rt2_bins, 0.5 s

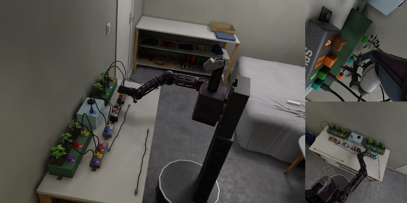R 725 -117 106, 55 -81 -21, 83 56 0, 0, tips 14 30 91, 20 44 92, 6 38 53, -8 36 47, -18 35 42. Base. Camera 42 1280 1075, 23 -79 -57, -93 -36 12

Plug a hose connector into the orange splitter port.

0 133 126 127 131 108 144 255 128 128 128 128 128 128 128 128 128 128 128 128 128 128 128 128 128 128
